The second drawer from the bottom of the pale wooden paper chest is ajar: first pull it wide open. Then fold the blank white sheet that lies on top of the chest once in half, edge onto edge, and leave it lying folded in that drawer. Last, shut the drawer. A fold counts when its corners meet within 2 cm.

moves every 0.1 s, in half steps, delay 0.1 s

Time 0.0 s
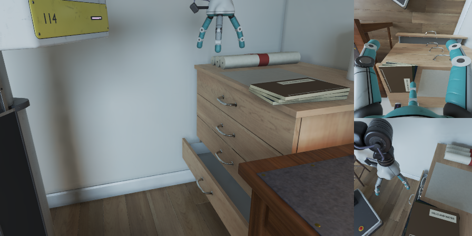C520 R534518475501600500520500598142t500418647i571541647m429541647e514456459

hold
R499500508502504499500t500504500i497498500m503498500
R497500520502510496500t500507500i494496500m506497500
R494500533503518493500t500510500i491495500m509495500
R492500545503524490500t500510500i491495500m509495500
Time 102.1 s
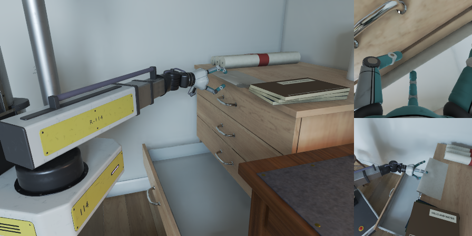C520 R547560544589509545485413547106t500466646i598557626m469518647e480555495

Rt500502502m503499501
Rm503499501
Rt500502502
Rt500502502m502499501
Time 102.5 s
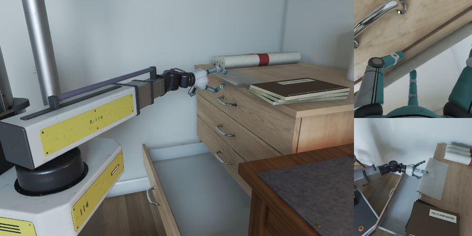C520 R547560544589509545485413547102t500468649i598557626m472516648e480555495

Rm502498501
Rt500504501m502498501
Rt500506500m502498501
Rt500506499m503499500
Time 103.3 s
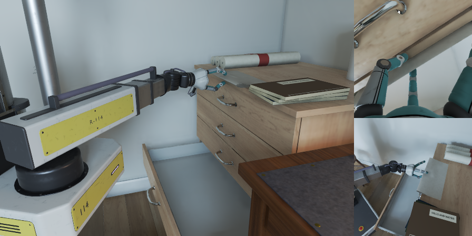C520 R547560544589509545485413547090t500480650i598557626m478513650e480555495

Rt500507498m504498499
Rt500507498m504498499
Rt500506498m504498499
Rt500505499m504498500
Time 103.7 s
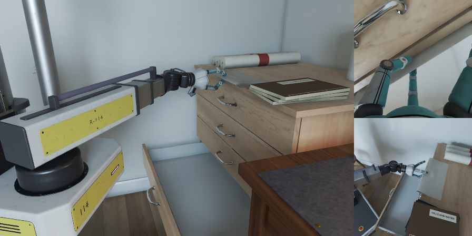C520 R547560544589509545485413547082t500488648i598557626m482510649e480555495

hold
Rm504498499
Rm505497499
Rm505497498
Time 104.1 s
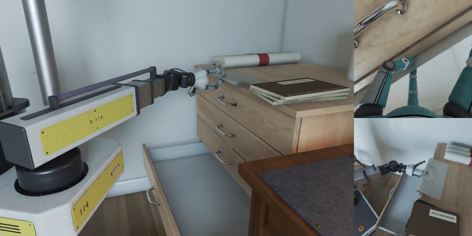C520 R547560544589509545485413547076t500492647i598557626m486508649e480555495

Rm504497499
Rm505497498
hold
Rm505498498
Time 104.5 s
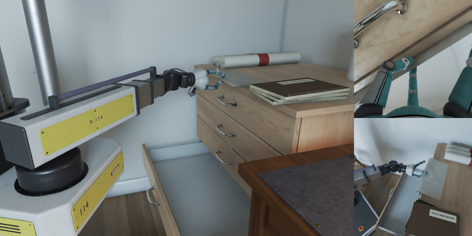C520 R547560544589509545485413547072t500492647i598557626m491505647e480555495

hold
hold
hold
hold
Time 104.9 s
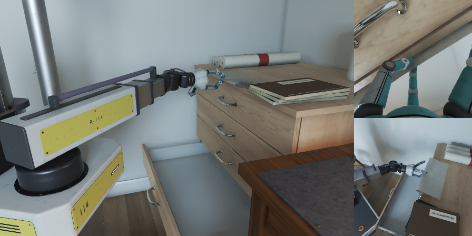C520 R547560544589509545485413547072t500491647i598557626m492505647e480555495

hold
hold
R500494500
R500482500e500482500
R500466500e500466500
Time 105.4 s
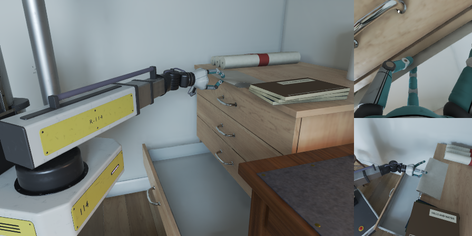C520 R547560544589509545485413547072t500491647i598557626m492505647e480555495

R500452500e500456500
R500440500e500452500
R500438500e499452498
R499444498e499452498
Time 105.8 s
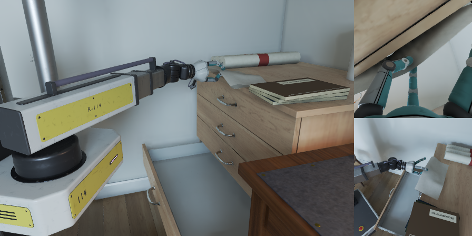C520 R547550544589507545484413546072t500491647i598557626m492505647e480547495

R499448498e500452500
R500448500e500452500
R500446500e500452500
R500448500e500452500
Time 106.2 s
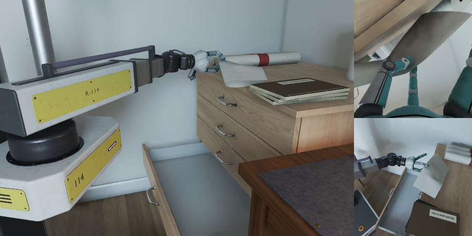C520 R547540544589507545484413546072t500491647i598557626m492505647e480537495

R500448500e500452500
R500454500e500452500
R500464500e500458500
Re500476500
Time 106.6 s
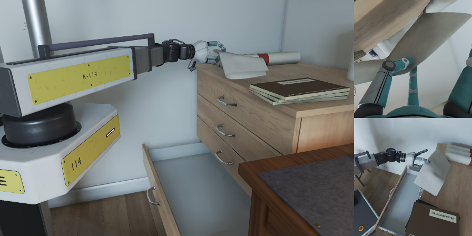C520 R547531544589508545485413546072t500491647i598557626m492505647e480527495

hold
hold
hold
R500498500
